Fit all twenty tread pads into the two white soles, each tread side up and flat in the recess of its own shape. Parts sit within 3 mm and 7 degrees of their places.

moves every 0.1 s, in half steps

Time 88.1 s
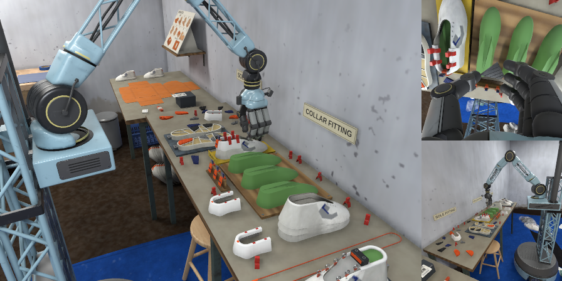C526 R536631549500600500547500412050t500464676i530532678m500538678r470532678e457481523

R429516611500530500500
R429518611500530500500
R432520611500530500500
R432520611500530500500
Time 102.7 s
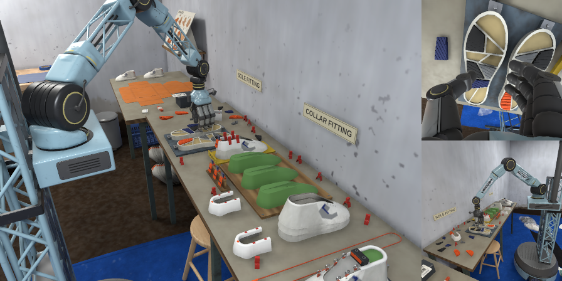C526 R488657635500600500558500419065t500455676i530544678m500544678r470543678e430508572

R625498480500446500500t500501500i500499500m500499500r500499500
R629500478500444500500t500503500i500498500m500498500r500498500
R628502480501444501500t500499500m500499500r500499500
R628506480501446501500
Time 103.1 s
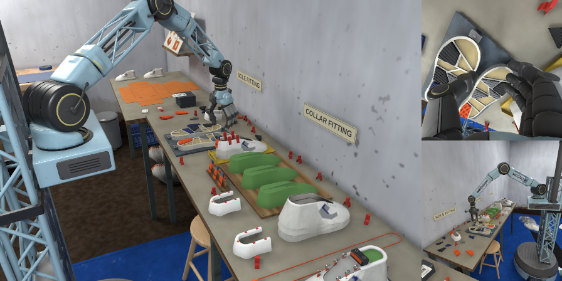C526 R514658631500600500586500449061t500457676i530542678m500542678r470541678e450515566

R628506480501446499500t500499500
R628510480501446499500
R625516480500446500500
R620524480501448501500
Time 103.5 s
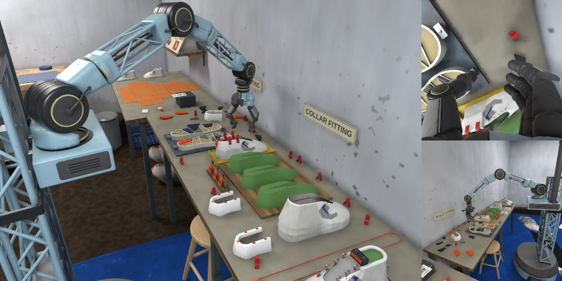C526 R541660627500600499599500485062t500457676i530542678m500542678r470541678e468528560

R606530484503454500500
R577530487501466499500
R545528493501480499500
R517520499501492499500
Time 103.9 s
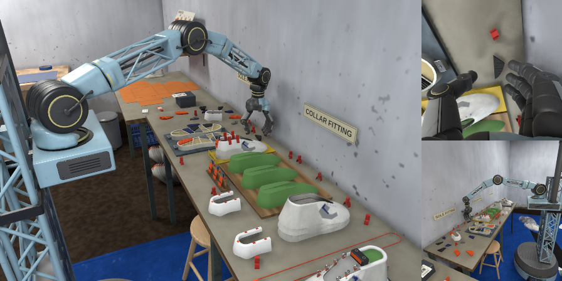C526 R555666624499600500600501507062t500457676i530542678m500542678r470541678e479542555

R503512500
hold
hold
hold
hold
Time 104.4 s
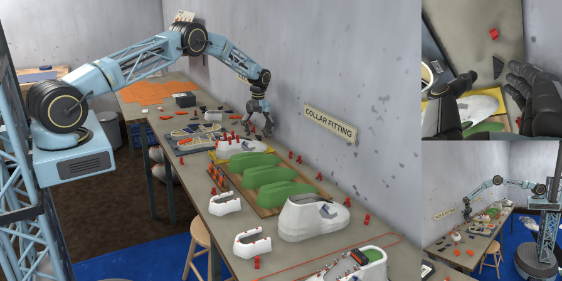C526 R555667624500600500600500507062t500457676i530542678m500542678r470541678e480543555

hold
hold
hold
R499498501
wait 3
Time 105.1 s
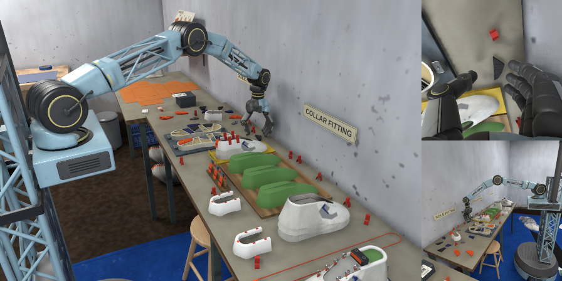C526 R555667625500600500600500507062t500457676i530542678m500542678r470541678e479543556

R500508500
R497516500
R496522502
R497522500
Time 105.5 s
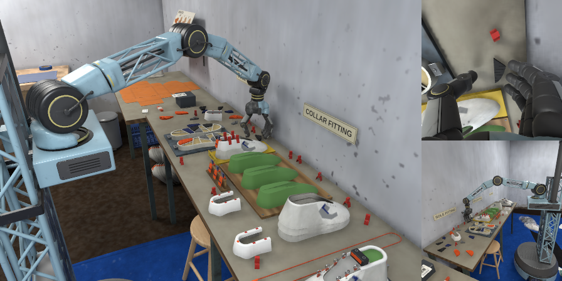C526 R554670625500600500600500507062t500457676i530542678m500542678r470541678e480545556

R500516500
R500510500
R490504505
R479500511
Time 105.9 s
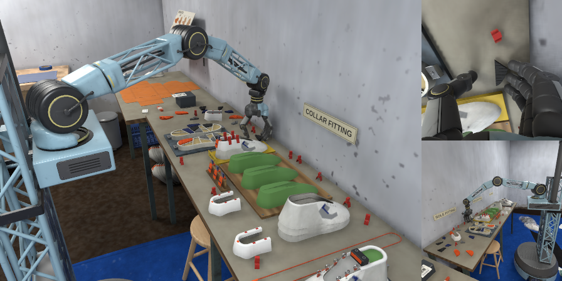C526 R553672625500600500600500507062t500457676i530542678m500542678r470541678e480546557

R474498516
R478498515
R489494506
R500482500
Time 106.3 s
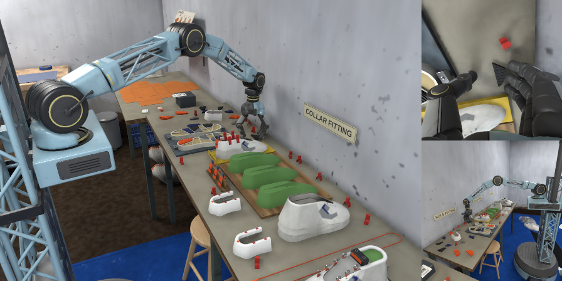C526 R550671628500600500600500507062t500457676i530542678m500542678r470541678e477544558

R503460497
R503446497
R501458499
hold
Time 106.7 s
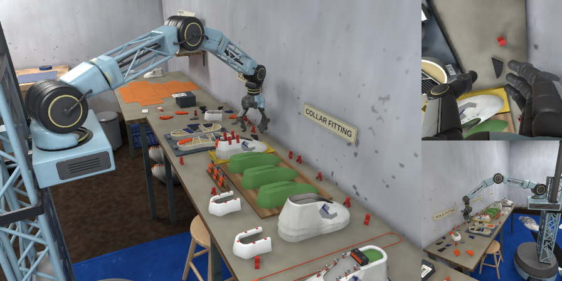C526 R550663627500600500600500507062t500457676i530542678m500542678r470541678e476539557

hold
hold
R503498500500496500500t500502500i500498500m500498500r500498500
R507500501500494500500t500505500i500495500m500495500r500495500
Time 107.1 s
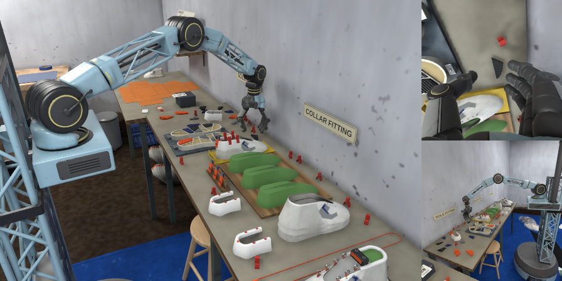C526 R550663628500600500600500509060t500457676i530541678m500541678r470541678e477539557

R514506502500490500500t500509500i500491500m500491500r500492500
R516512504500488500500t500511500i500489500m500489500r500489500
R516516504500486500500t500502500i500499500m500499500r500499500
R514514502500486500500t500505499i500497500m500498500r500497500
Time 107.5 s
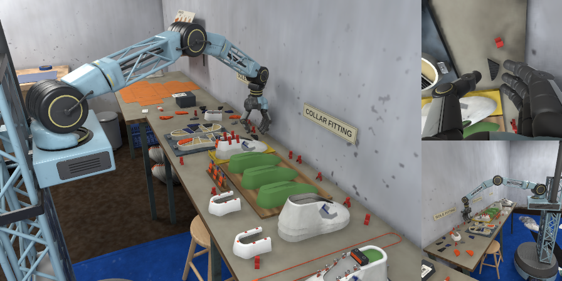C526 R553666628500600500598500517045t500465676i530533678m500533678r470533678e479544557

R511506502500488500500t500502500i500497500m500497500r500498500
R507504501500492500500t500501500i500499500m500499500r500499500
R504504501t500504499i500498499m500498499r500498499
R501504501t500501500i500498500m500498500r500499500
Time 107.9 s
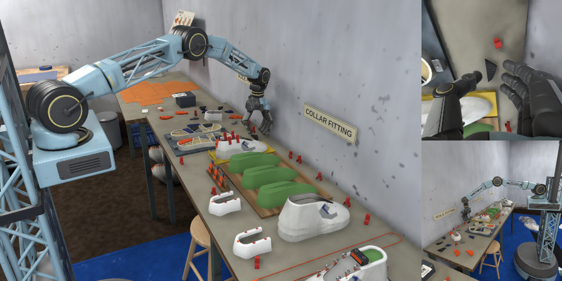C526 R555667629500600500598500522040t500468675i530531678m500531678r470531678e480547557

R500502500i500499500m500499500
Rt500503500i500498500m500498500r500498500
Rt500501500i500499500m500499500r500499500
hold
R500502500t500501500i500499500m500499500r500499500
R497512500
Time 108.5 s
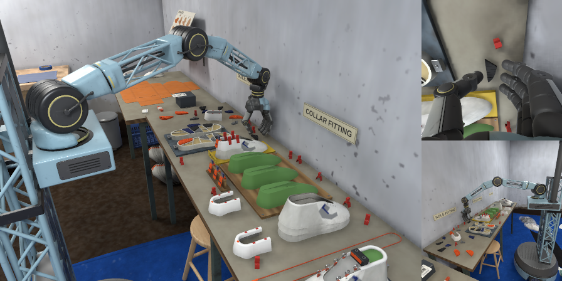C526 R555667629500600500598500522036t500469676i530529678m500529678r470529678e480548557

R494524500t500504499i500498499m500498499r500498499
R496526499t500505499i500497500m500497500r500497500
R499522499t500499500i500500501m500499500r500499500
R500514500t500498501i500501501
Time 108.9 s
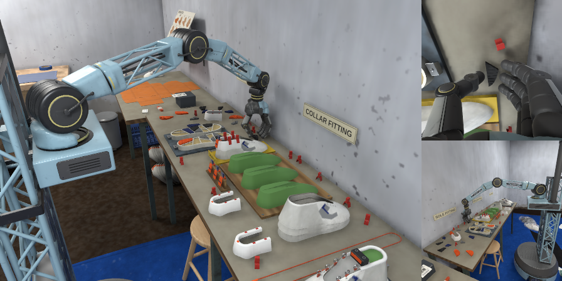C526 R554672629500600500598500522031t500472675i530527678m500527678r470527678e480550557

R500508500i500501500m500501500
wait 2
R500502500t500501500i500499500m500499500r500499500
Rt500505500i500495500m500495500r500496500
Rt500508500i500492500m500492500r500492500
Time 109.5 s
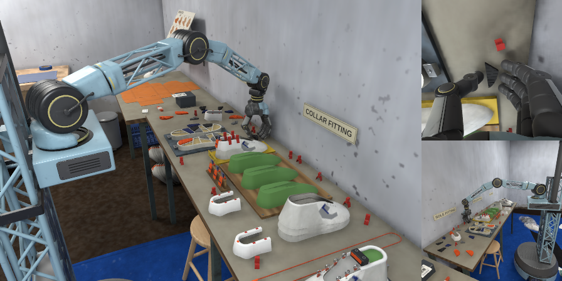C526 R554673629500600500598500522032t500471676i530526678m500526678r470526678e480551557

Rt500507500i500494500m500494500r500494500
Rt500503499i500499500m500499500r500499500
Rt500506498i500498499m500498499r500498499
Rt500506498
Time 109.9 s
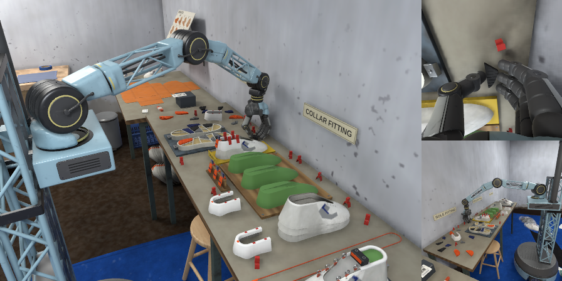C526 R554673629500600500598501522022t500476675i530521678m500521678r470521677e480551557

R500502500r500498500
hold
Rm500497500
Ri500499500
R500498500
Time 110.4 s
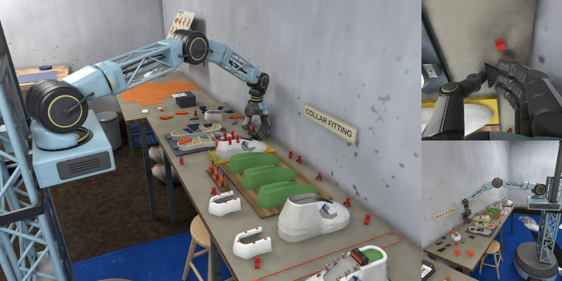C526 R554673629500600500598500522020t500478675i530519677m500521678r470520677e480551558

R494482497500502500500
R484464493500508500500t500503499
R458448486500520500500t500501500i500501501r500501500
R431446477500530500500e464390489
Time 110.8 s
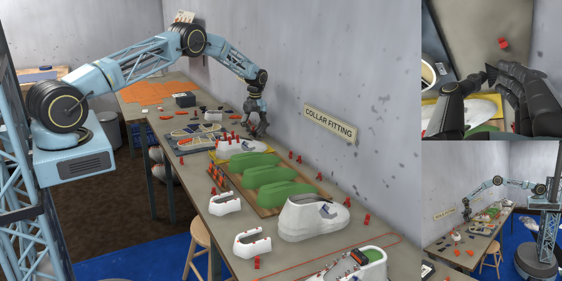C526 R550667627500600500599500515020t500479675i530519677m500522678r470520677e478541557

R408452466500538500500
R395462460500546500500
R388474459499550501500i500499500r500499500
R384482460499550501500t500503500m500496499
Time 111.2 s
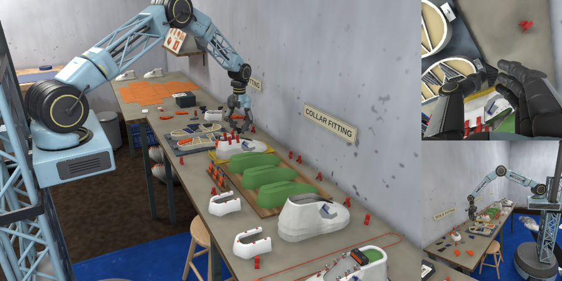C526 R530659620501600501599500484020t500478675i530520678m500522678r470520677e466517555

R384488460499550501500t500503499
R384490460499552501500t500504499i500499500r500499500
R384494460499552501500
R383498459499550501500t500504499i500498499m500494498r500498500
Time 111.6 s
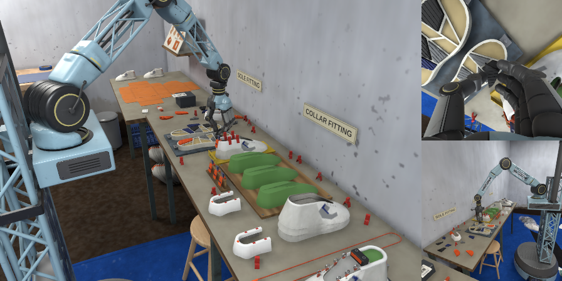C526 R505657612501600501586500449020t500479675i530519678m500522678r470519677e450502556

R384502457499550501500
R385504459499550501500
R393506463497548503500t500504499
R401510465496544502500
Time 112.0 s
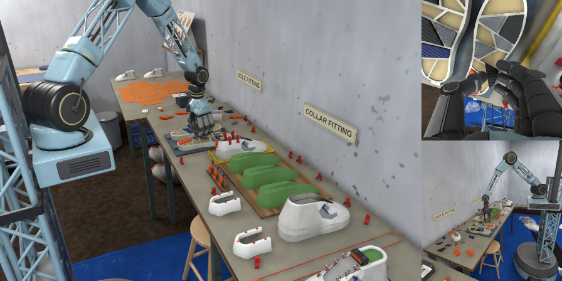C526 R482658604500600501562501422019t500479675i530517677m500522678r470518677e434493558

R428514474497532500500
R454518485500520500500
R481514494
R494510497499502501500t500503499
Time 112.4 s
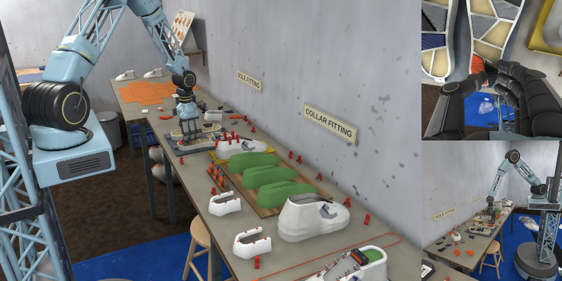C526 R471661600501600501548500412019t500479676i530517677m500522678r470517677e428492560

Rt500501500i500501501m500495499r500501501
R500502500r500501500
hold
hold
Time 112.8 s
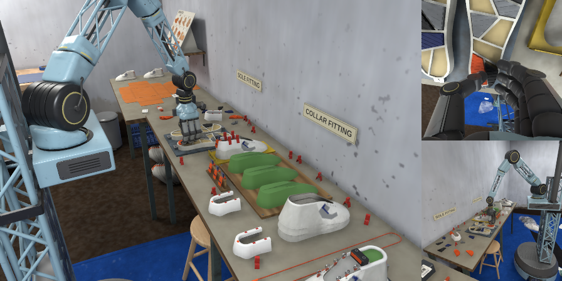C526 R470661600500600500548500412020t500478676i530519678m500521678r470518678e428492560

R500504500
R500506497
R500506497
R500504500
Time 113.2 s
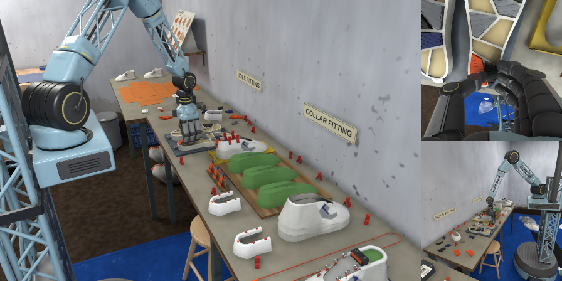C526 R470662600500600500548500413020t500478676i530519678m500521678r470518677e428493561

R500504500
Rm500497499
Rt500501500m500499500
Rt500499500m500501500
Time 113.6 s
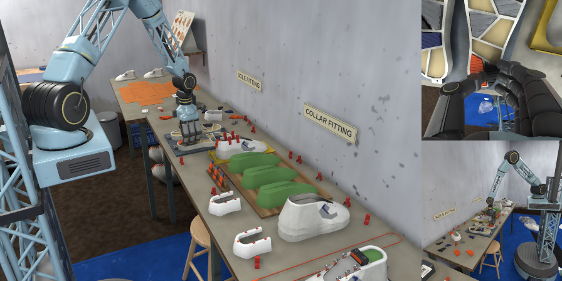C526 R470663600500600500548500413020t500478676i530519678m500521678r470518677e428493561

Ri500501500r500501500
Rt500499500i500502500m500501500r500502500
Rt500498500m500501500r500502500
Rt500496500i500504500m500503500r500504500
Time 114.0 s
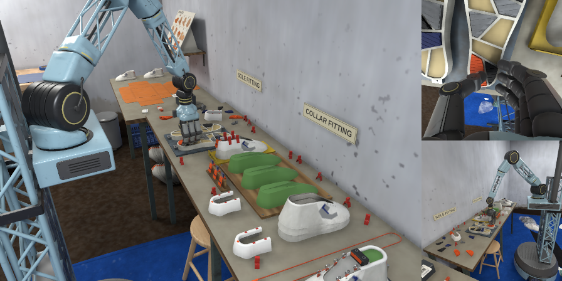C526 R470663600500600500548500413023t500477676i530520678m500523679r470520677e428493561

Rt500495499i500506500m500504499r500506500
hold
Rt500498500m500501500
Rt500499500
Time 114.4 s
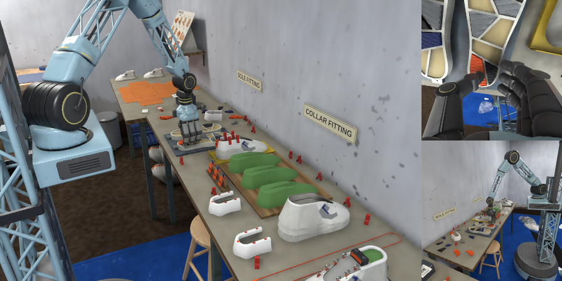C526 R470663600500600500548500413031t500472676i530526678m500526678r470525677e428493561

R500492500
R500482500r500500501
R500474500
R500472497
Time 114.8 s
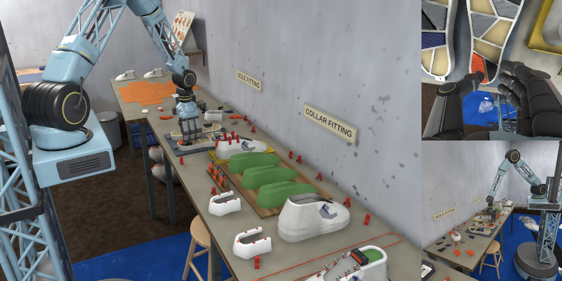C526 R470659600500600500548500412030t500472676i530526678m500526678r470526678e427491560

R500480500
R500492500
hold
hold
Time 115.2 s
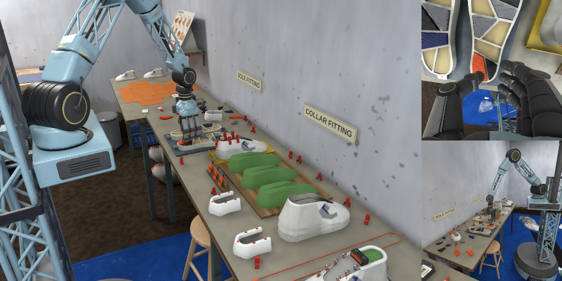C526 R471657600500600500548500412030t500472676i530526678m500526678r470526678e426490558

hold
hold
R502480489
R507460471
R518446440
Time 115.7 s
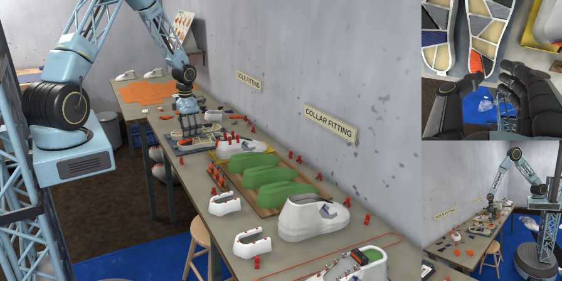C526 R471652596500600500549500413030t500472676i530526678m500526678r470526678e425487555

R525446411
R530450389
R530456377
R529464372
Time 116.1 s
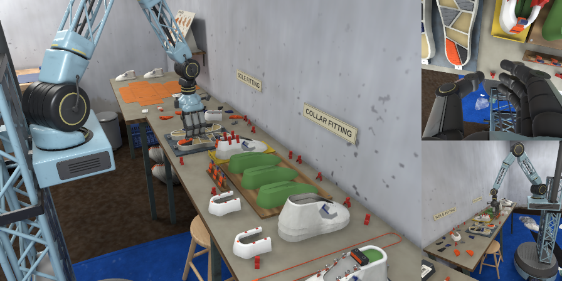C526 R477642572500600500548500413030t500472676i530526678m500526678r470526678e427475540

R527472372
R525476370
R524478369
R524478369
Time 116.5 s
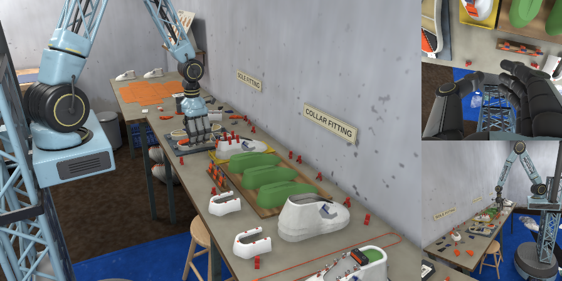C526 R482637545500600500549500413030t500472676i530526678m500526678r470526678e431468524

R521480369
R518482369500498500500
R517484368
R518486366e510482427
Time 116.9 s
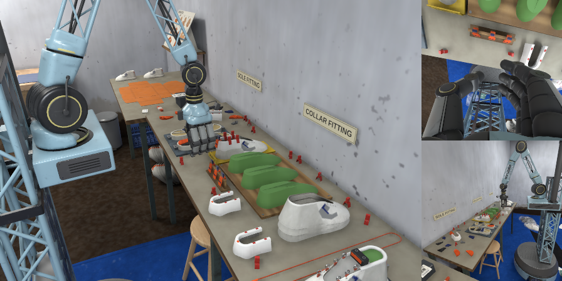C526 R486634518500600501549501413030t500472676i530526678m500526678r470526678e433462507

R517486368497500500500e509486432
R514488368
R512488367
R509490367
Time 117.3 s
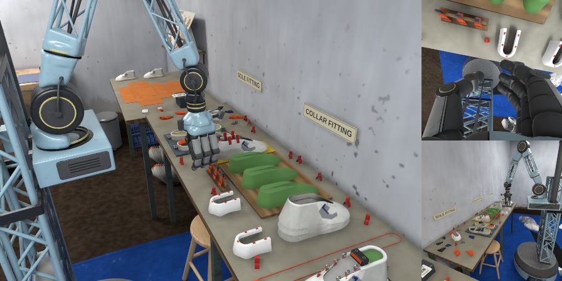C526 R489631490500600501549501413030t500472676i530526678m500526678r470526678e435459493

R509490367
R509490367
R507492367
R505492368499498501500
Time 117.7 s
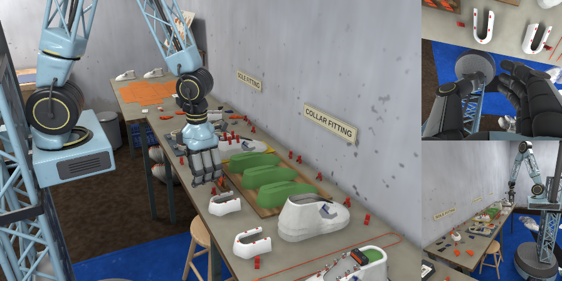C526 R490629462500600501550501413030t500472676i530526678m500526678r470526678e436459480

R504492367
R502494365
R502494365
R501494367499500499500
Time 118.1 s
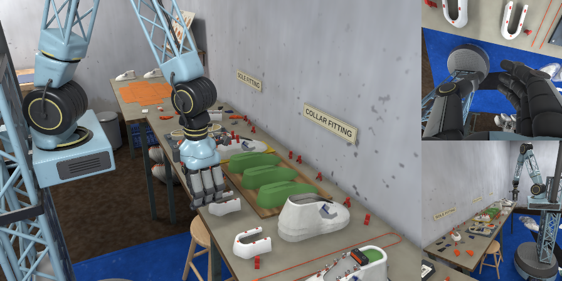C526 R491627434500600501550501414030t500472676i530526678m500526678r470526678e439460468

R498494367
R495496364
R494496366
R491498366
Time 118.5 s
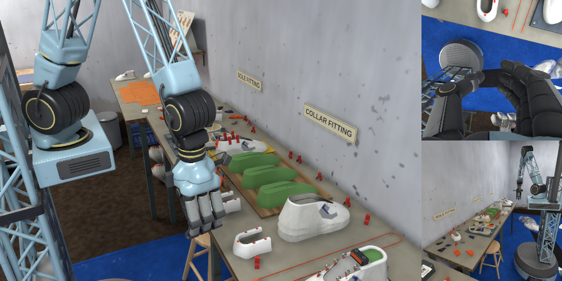C526 R489627406500600501550501414030t500472676i530526678m500526678r470526678e442463456

R490496367
R488498372497498500500
R489498383
R490498408
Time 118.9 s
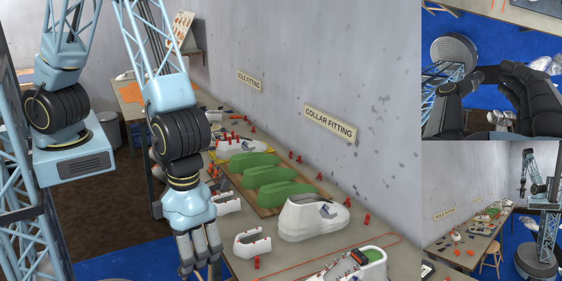C526 R487626380500600500551501414030t500472676i530526678m500526678r470526678e446467443

R491498437
R496500469
R500504492
hold
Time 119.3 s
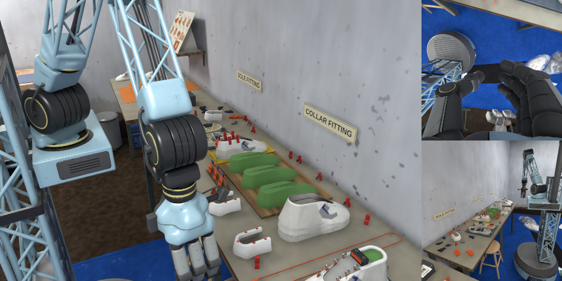C526 R486627374500600500551500414030t500472676i530526678m500526678r470526678e447469438

hold
hold
hold
B500500503
B501500507
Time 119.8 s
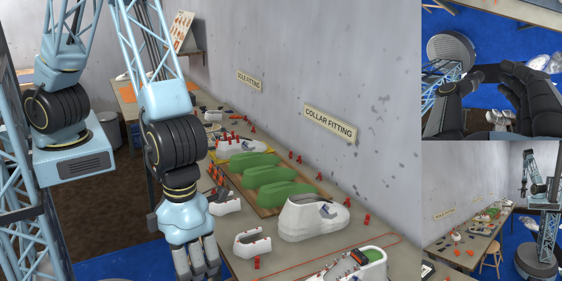C526 R486627374500600500551500414030t500472676i530526678m500526678r470526678e447469439

B502500513
B503500519
R500500500 B504500525
R499500501 B505500530
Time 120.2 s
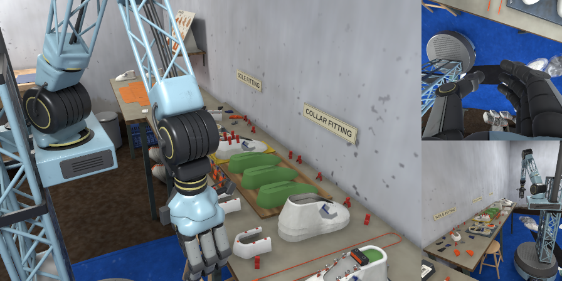C526 R492627380500600500556500417030t500472676i530526678m500526678r470526678e449469443

B506500535
R501500501 B506500540
B507500545
B508500550
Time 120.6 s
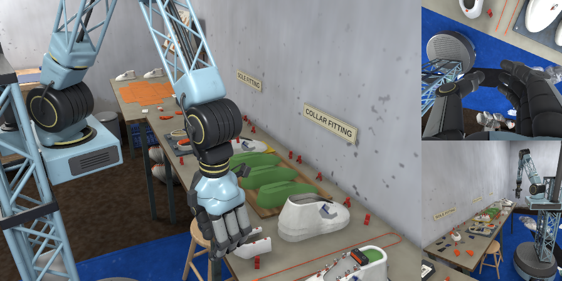C526 R503627395500600500565500424030t500472676i530526678m500526678r470526678e454469452

R500500503 B508500554
B509501558
B510501562
B511501566
